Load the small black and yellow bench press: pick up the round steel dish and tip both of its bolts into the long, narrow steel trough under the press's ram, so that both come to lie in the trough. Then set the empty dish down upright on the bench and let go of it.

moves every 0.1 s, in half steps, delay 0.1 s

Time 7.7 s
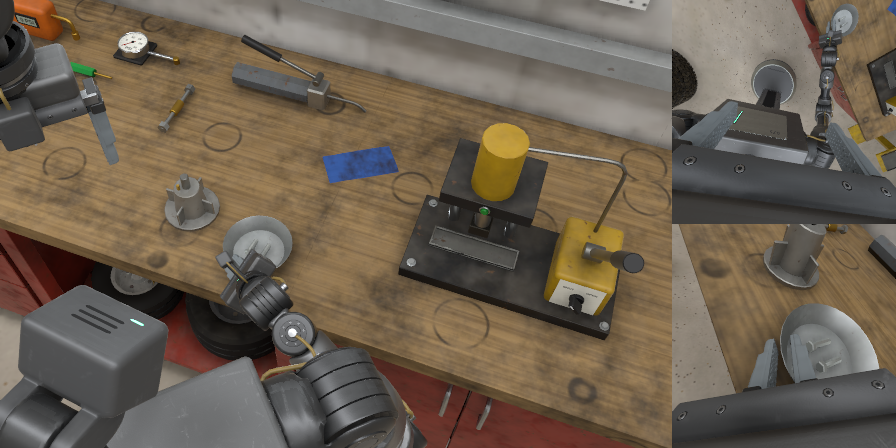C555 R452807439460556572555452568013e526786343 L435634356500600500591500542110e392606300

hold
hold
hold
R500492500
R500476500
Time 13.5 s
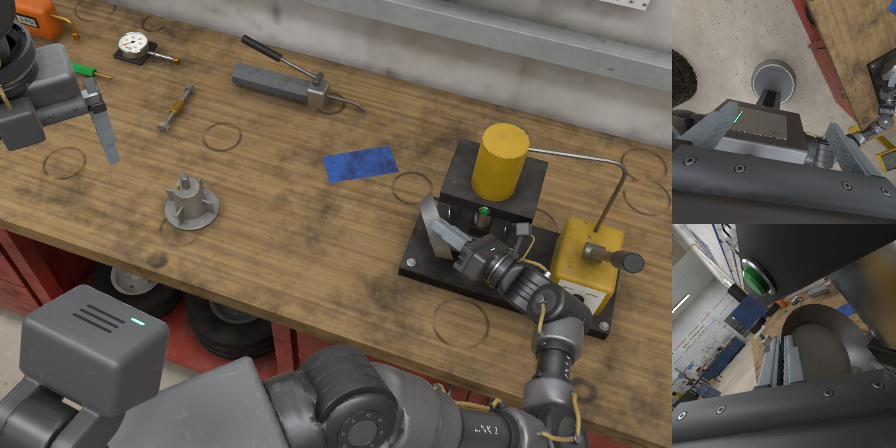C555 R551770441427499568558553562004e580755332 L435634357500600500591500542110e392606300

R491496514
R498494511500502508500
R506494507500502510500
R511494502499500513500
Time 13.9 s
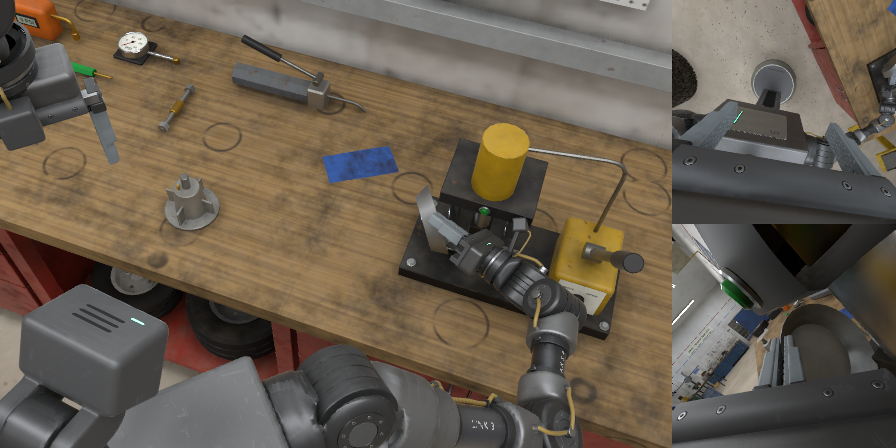C555 R549770443427496569555557561004e579756334 L435634357500600500591500542110e392606300

R515492501499500515500
R515494503497500515500
R513496503497500515500
R511496502498500511500
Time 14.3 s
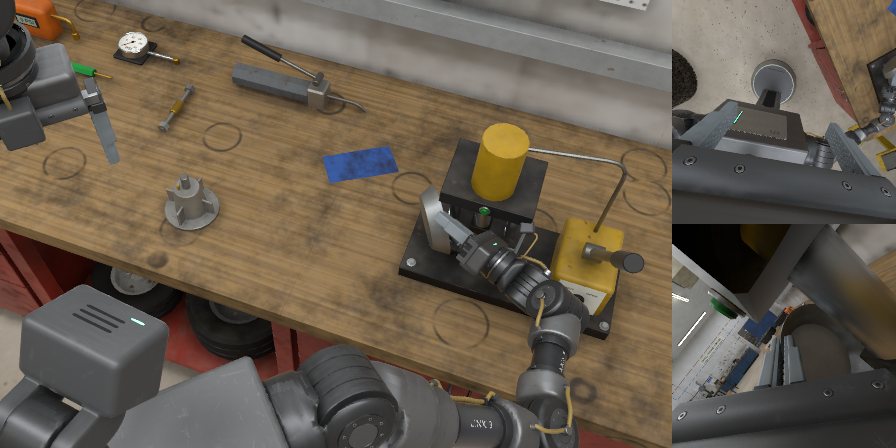C555 R552769444428491569549563560004e578757336 L435634357500600500591500542110e392606300

R506496501499500506500
R502496500501500504500
hold
hold
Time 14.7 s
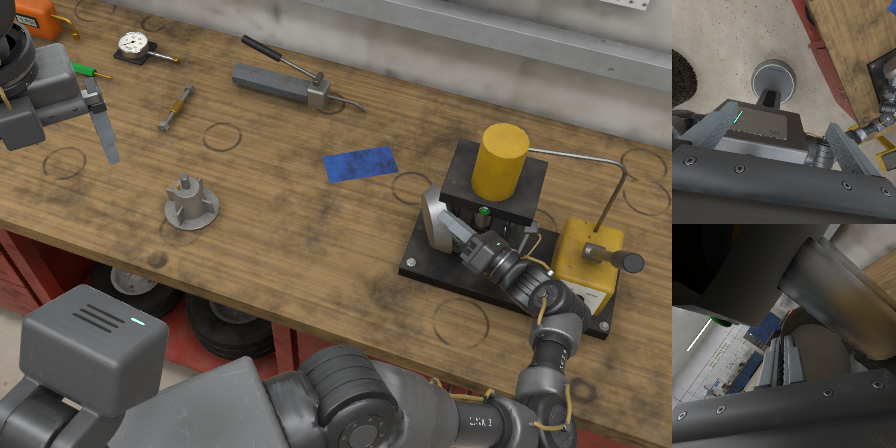C555 R554768444428488569546566560004e578757337 L435634357500600500591500542110e392606300

hold
R493496497503500493500
R484494493503500485500
R471492488505500476500
R464494483508500470500
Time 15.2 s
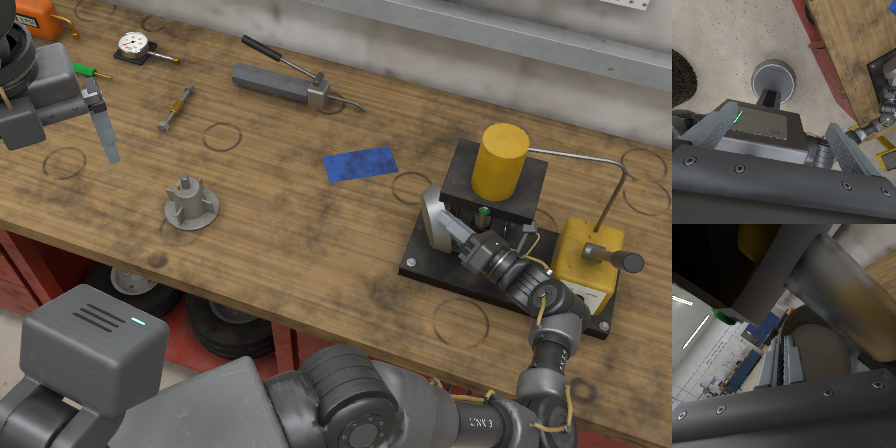C555 R552768444428491569549563560004e578757336 L435634357500600500591500542110e392606300

R459500480509500463500
R458506476508498461500
R460512476509498463500
R462516477509498463500
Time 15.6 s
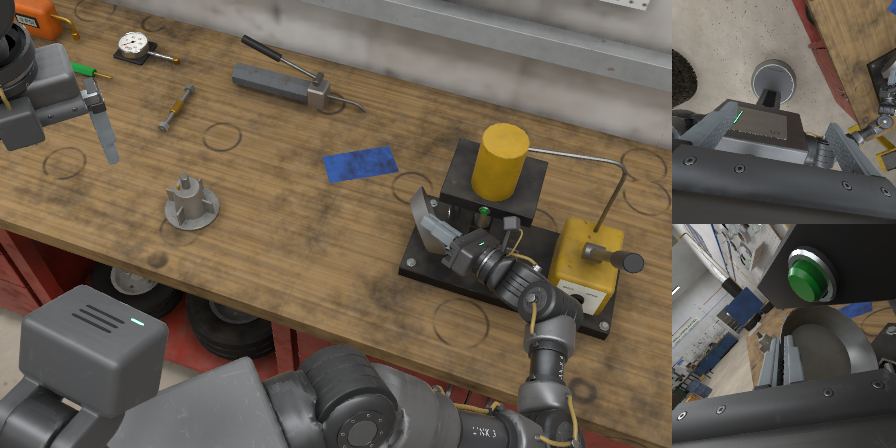C555 R544769440427507568564544563004e580755328 L435634357500600500591500542110e392606300

R463520479508500461500
R461522482508500461500
R448524486506498462500
R433522494507496464500
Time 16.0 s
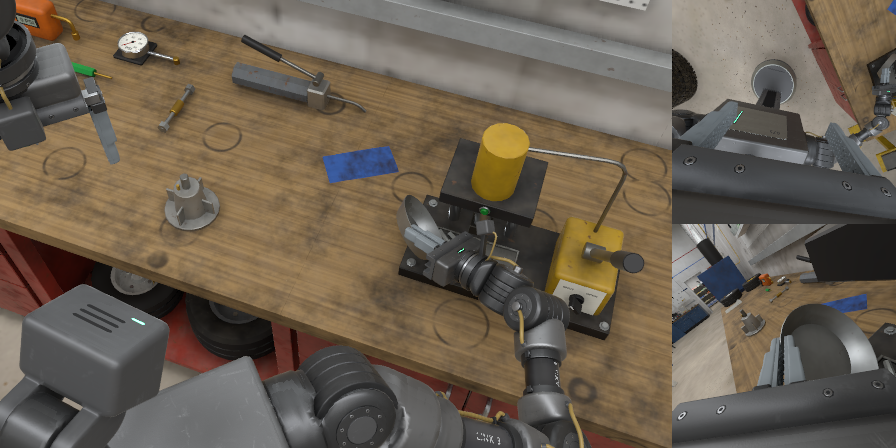C555 R537773436431521569572525565004e581754325 L435634357500600500591500542110e392606300

R414518500507496466500
R400518503507496468500
R393516504508498472500
R390516503508498472500
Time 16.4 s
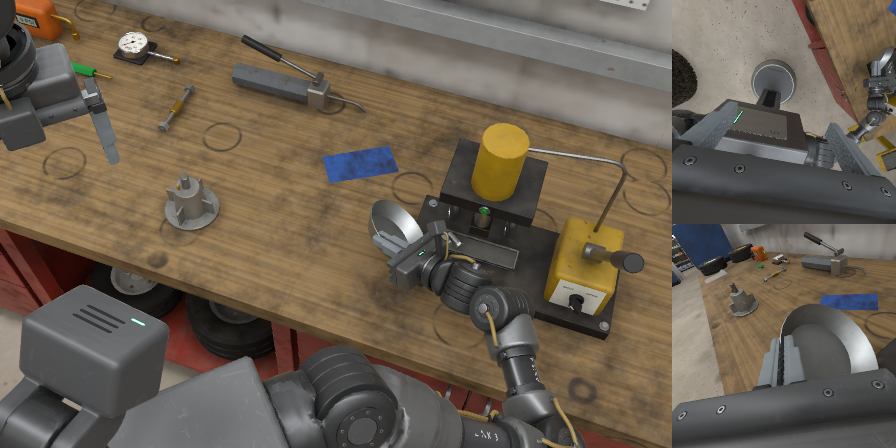C555 R521777436436534569574504567004e579756327 L435634357500600500591500542110e392606300

R392518502507496474500
R392518502507496474500
R393524504507496474500
R393526504507496474500
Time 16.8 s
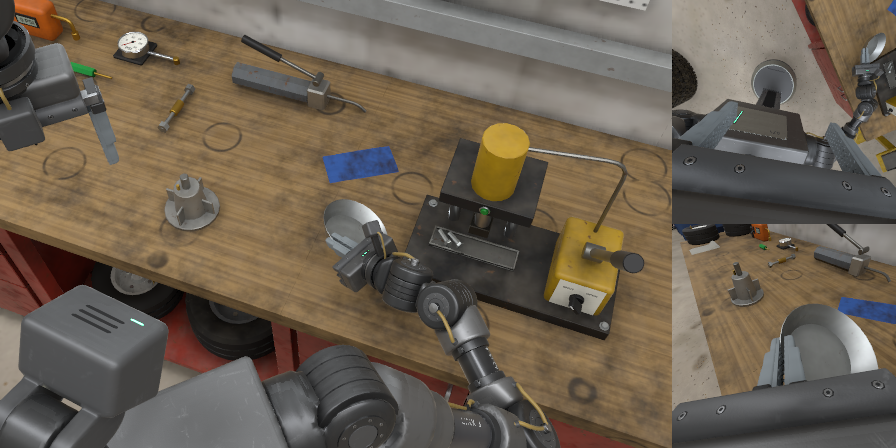C555 R499781437442542570572487568004e571764336 L435634356500600500591500542110e392606300

R395530504507496476500
R396532504507498476500
R398538503507498474500
R400542503507496474500
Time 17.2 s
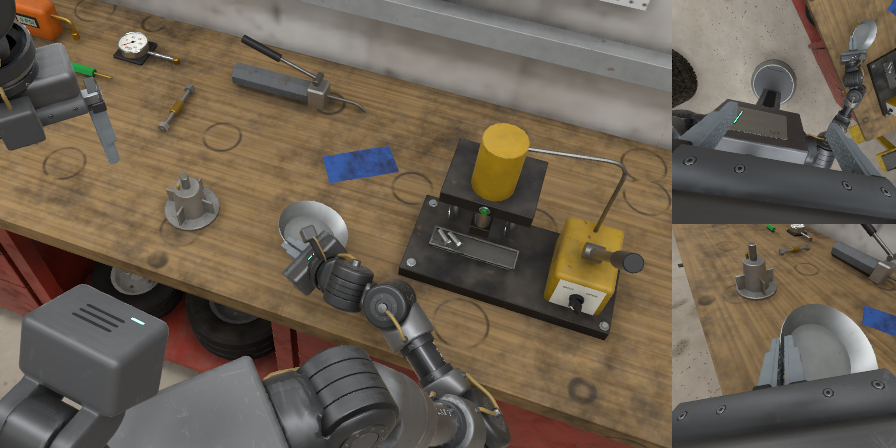C555 R478787438448549570567472569004e555775343 L435634357500600500591500542110e392606300

R404550502507496474500
R412558500507498474500
R431558500507498476500
R453550500506498482500
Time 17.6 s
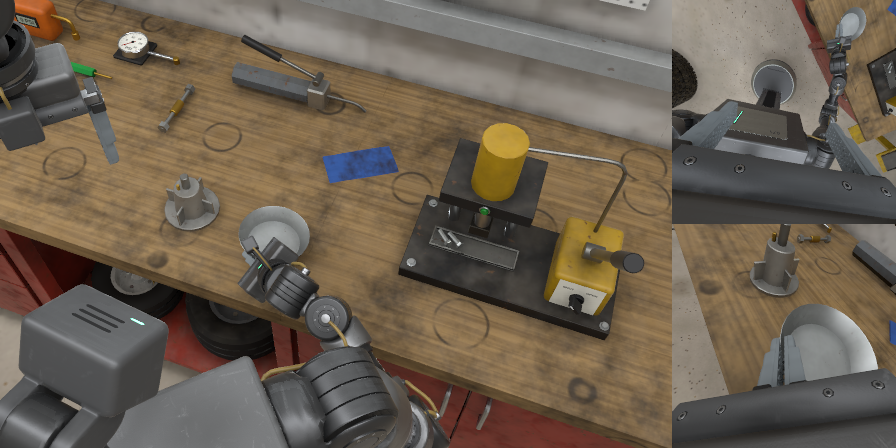C555 R459797439456554572559457569004e532785343 L435634357500600500591500542110e392606300

R476540501504500489500
R490530500503500495500
R498516500
hold
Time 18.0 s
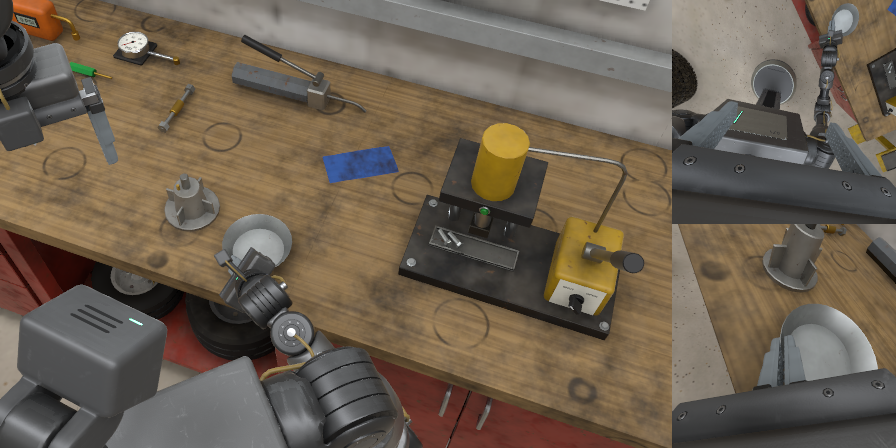C555 R451806439460556573555451568004e524787342 L435634357500600500591500542110e392606300

hold
hold
R502500500500502498515
R502498500
